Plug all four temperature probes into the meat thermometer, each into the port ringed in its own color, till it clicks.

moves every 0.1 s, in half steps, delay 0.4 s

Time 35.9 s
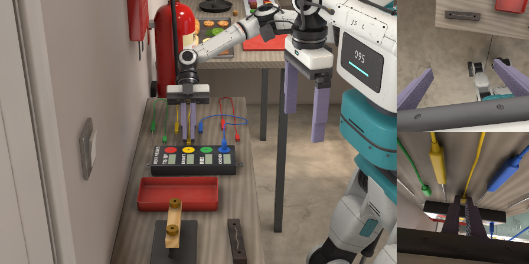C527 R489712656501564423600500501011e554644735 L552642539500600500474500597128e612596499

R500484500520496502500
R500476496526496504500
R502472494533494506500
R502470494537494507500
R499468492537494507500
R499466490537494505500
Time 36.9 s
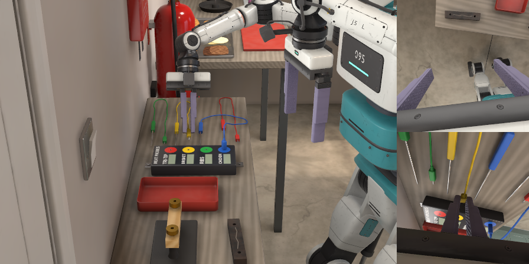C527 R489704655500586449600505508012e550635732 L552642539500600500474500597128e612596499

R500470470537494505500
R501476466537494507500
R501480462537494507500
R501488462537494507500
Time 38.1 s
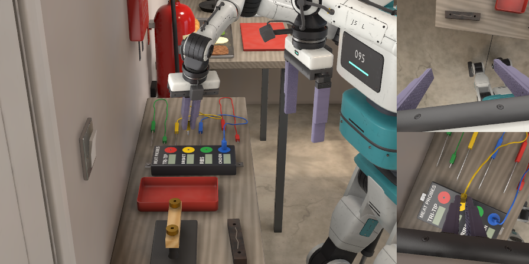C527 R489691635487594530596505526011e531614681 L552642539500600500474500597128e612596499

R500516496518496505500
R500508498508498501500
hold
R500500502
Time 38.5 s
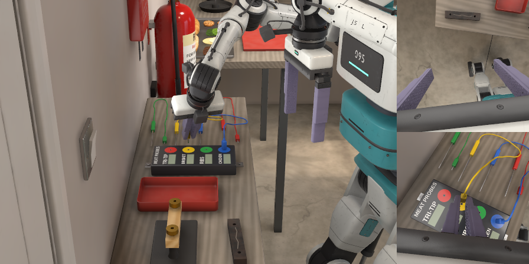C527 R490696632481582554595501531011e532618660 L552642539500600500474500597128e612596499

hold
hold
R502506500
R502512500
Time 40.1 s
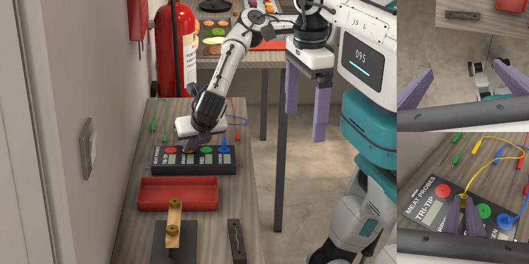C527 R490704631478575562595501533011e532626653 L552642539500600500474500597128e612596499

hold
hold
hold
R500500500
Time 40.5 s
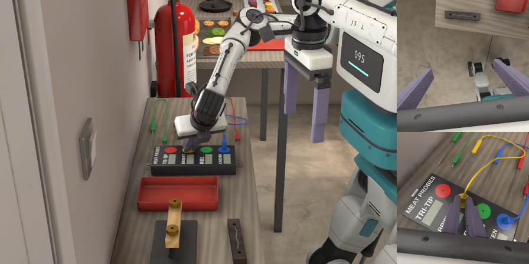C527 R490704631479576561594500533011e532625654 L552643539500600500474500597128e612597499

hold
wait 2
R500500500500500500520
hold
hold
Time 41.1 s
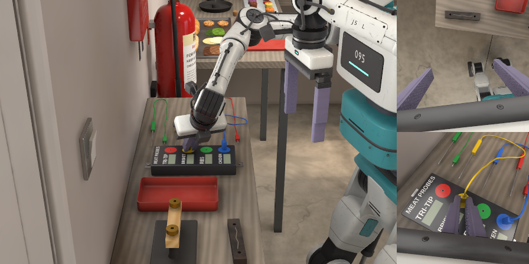C527 R490704631479577561594500533011e532625654 L552642539500600500474500597128e612596499

hold
R502494500498500500500
R502482500490502499500
R502470500480504496500
R504464502469506494500
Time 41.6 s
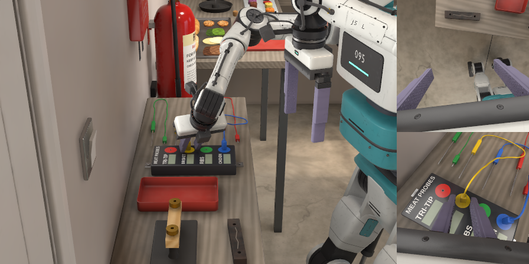C527 R490704631479577561594500533031e532625654 L552642539500600500474500597128e612596499

R504460504465506493500
R503456510463506493500
R503456518463506493500
R504456528463506493500
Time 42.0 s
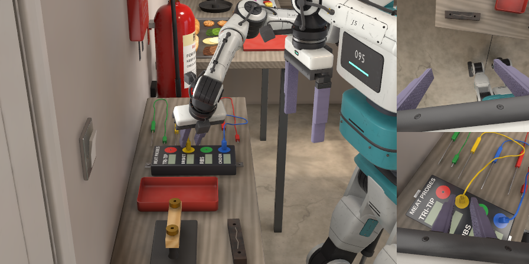C527 R490699631481583552595502531031e531621660 L552642539500600500474500597128e612596499

R501460538463506493500e518484607
R496468548463506493500
R488478555463506493500
R483490560465506493500
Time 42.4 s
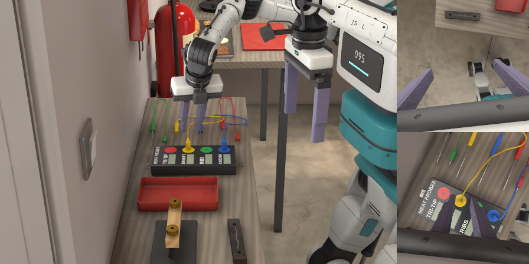C527 R491690634487595527596505526031e531615680 L552642539500600500474500597128e612596499

R477504560465506493500
R472514556463506493500
R470524550463506493500
R467530545465506493500
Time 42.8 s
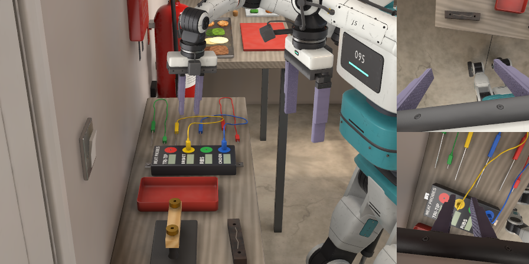C527 R489683645493600500598507520031e536614704 L552642539500600500474500597128e612597499

R467534537465506493500
R466538531463506493500
R470540524463506495500
R471540520463508495500
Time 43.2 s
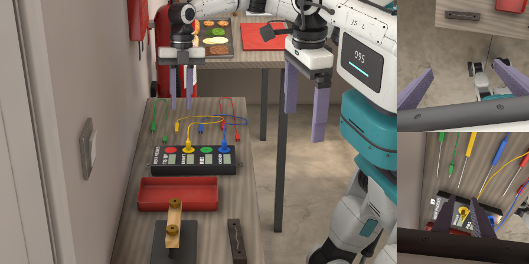C527 R483687657498596472599506513031e543623722 L552642539500600500474500597128e612597499

R475538514463508495500e500534502
R479534510463506495500e493538492
R482530505467506494500
R488526501476504496500
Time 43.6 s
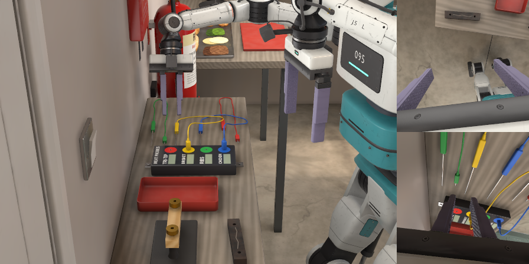C527 R476695663501585447600504507031e545633727 L552642539500600500474500597128e612597499

R492518501484502499500
R496510500
hold
hold
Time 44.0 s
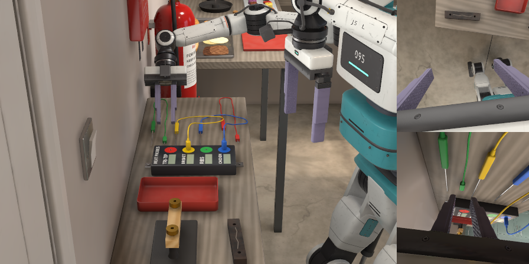C527 R472703665501568427600500502031e544642726 L552642539500600500474500597128e612597499

R501510486
R500522476500498498500
R500528476
R499528482500498500500
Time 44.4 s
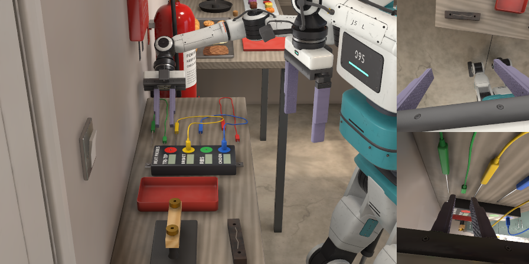C527 R471704665501564423600500501031e544646724 L552642539500600500474500597128e612597499

R501522488
R499516492
R500510498
hold
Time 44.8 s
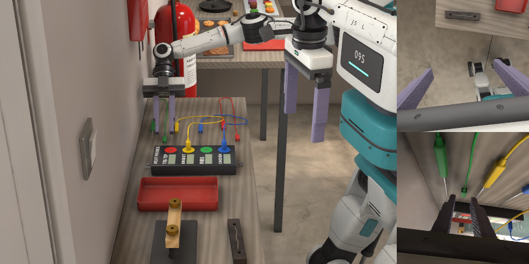C527 R471709661502564423600499503031e542647721 L552642539500600500474500597128e612597499

hold
R500500500500500500469
hold
hold
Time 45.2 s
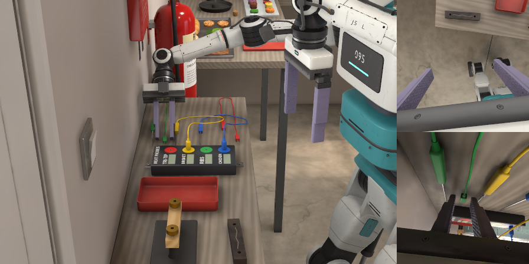C527 R471712660502564423600500503031e541649720 L552642539500600500474500597128e612597499

hold
hold
hold
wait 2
R502488500508500501500
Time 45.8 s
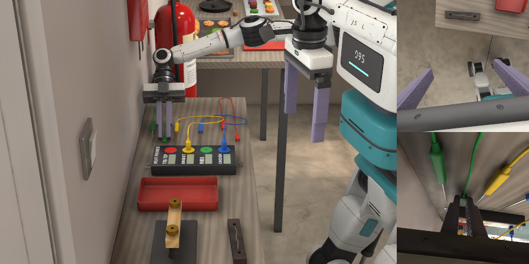C527 R471712660502564423600500503012e541649720 L552642539500600500474500597128e612597499

R506474498518498505500
R510464497529496506500
R514458497535494505500
R515452493537494505500
R521450490537494505500
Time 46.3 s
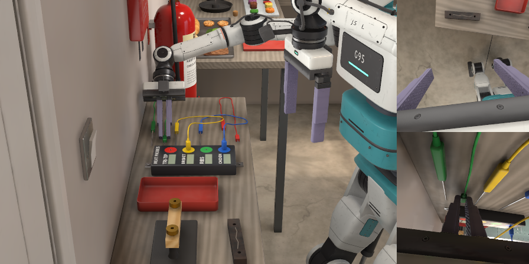C527 R471711660502566425600500503011e542648721 L552642539500600500474500597128e612597499

R527450486537494505500
R531448484537494505500
R537450479537494507500
R540452473537494507500
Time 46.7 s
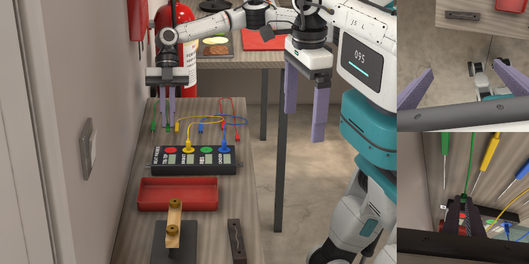C527 R474701658501584446600504508011e543637724 L552642539500600500474500597128e612596499

R544456471537494505500
R546460466537494505500
R549470460537494505500
R549478456537494505500
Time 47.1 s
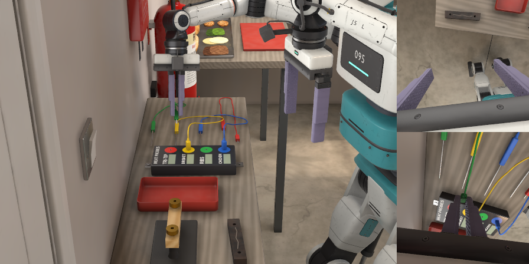C527 R482690654497596472599507513011e542627722 L552642539500600500474500597128e612596499

R547490454537494505500
R542504451535494505500
R533522453535494505500
R523536460537494505500
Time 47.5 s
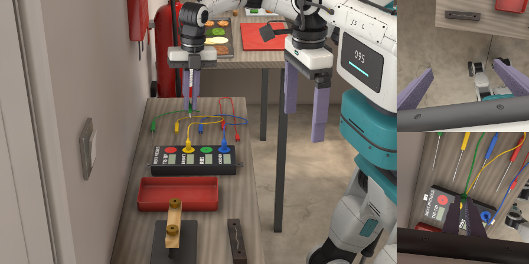C527 R492682646493600500598507520011e538617712 L552642539500600500474500597128e612596499

R516544469537494507500
R508546477535494507500
R505542486535494507500e499518406
R501538490535494507500
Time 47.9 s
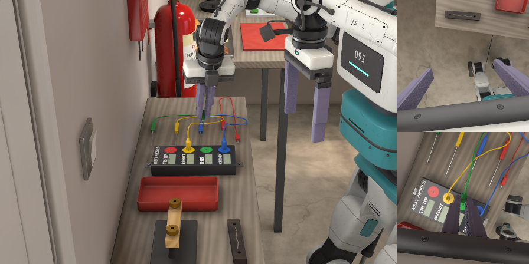C527 R500683637489597523597505525011e533611692 L552642539500600500474500597128e612596499

R502532494527496506500
R500526496518498503500
R500514500508498501500
hold
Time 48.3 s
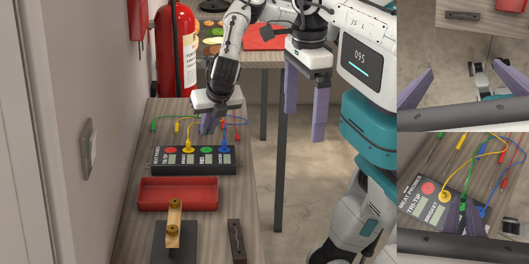C527 R502694632482584552595502531011e531615669 L552642539500600500474500597128e612596499

hold
R500500498500500500500
R500500498
R500500500
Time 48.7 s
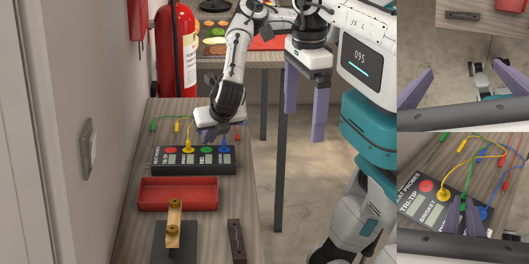C527 R502698631479577561595500533011e532620658 L552642539500600500474500597128e612596499

R500502500
R500510498
R500514498
R500516498
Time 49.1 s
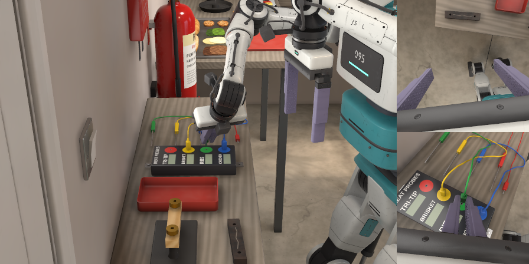C527 R502698631479577561594500533011e532619658 L552642539500600500474500597128e612596499

R500518498
R500520500
R500524500
R500532500
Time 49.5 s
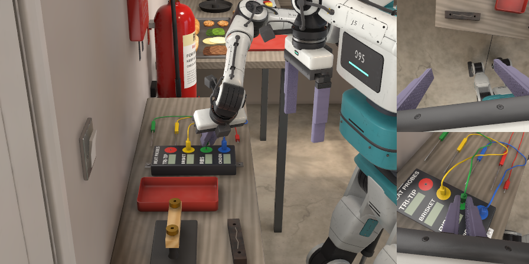C527 R502700631479577561594500533011e532621658 L552642539500600500474500597128e612596499

R500534500
R500530500
R500520500
R500508500
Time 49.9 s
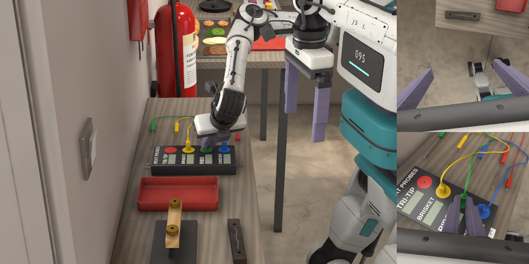C527 R502703631478576562595500533011e532623657 L552642539500600500474500597128e612596499

R500502500
R500498500
R500496500e502488498
Re502490498
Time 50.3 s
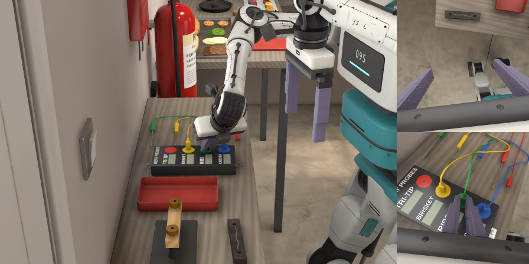C527 R502704631478575562595501532011e532624656 L552642539500600500474500597128e612596499

hold
hold
hold
R500500500
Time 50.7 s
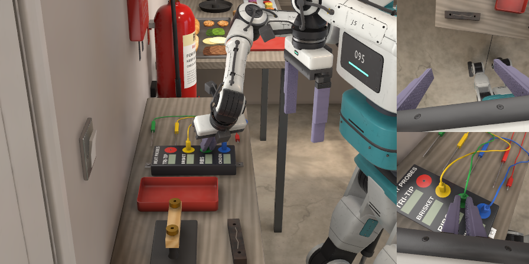C527 R502704631479577561594500533011e532623657 L552642539500600500474500597128e612597499

hold
hold
hold
R500500500500500500520
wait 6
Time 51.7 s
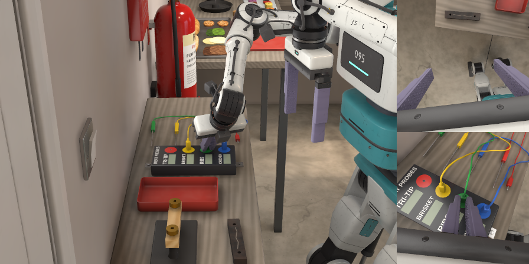C527 R502704631479577560594500533011e532623657 L552642539500600500474500597128e612596499

R502488498494500498500
R502476498484502497500
R502466500476504496500
R506462504467506494500
R511460507463506493500
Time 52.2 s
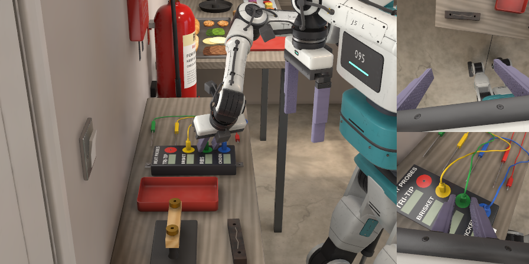C527 R502704631479577561594500533031e532623657 L552642539500600500474500597128e612596499

R513456515463506493500
R518456523463506493500
R522460530463506493500e521484613
R527466538465506491500
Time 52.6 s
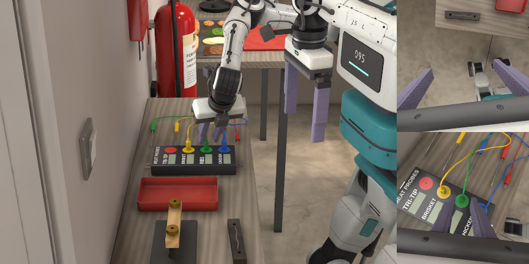C527 R503697631483587546595503530031e531617670 L552642539500600500474500597128e612596499

R529472544465506491500
R532484552463506493500
R534492556463506493500
R532500556465506493500
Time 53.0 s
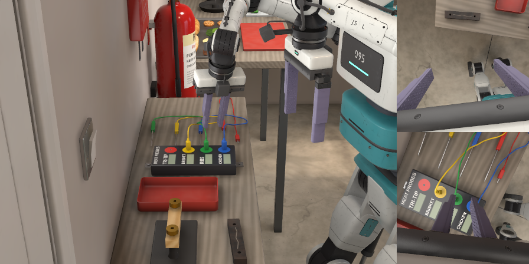C527 R507688635488597520597506525031e533612694 L552642539500600500474500597128e612596499

R532510556465506493500
R530520554463506493500
R528528550463506491500
R523534544465506491500
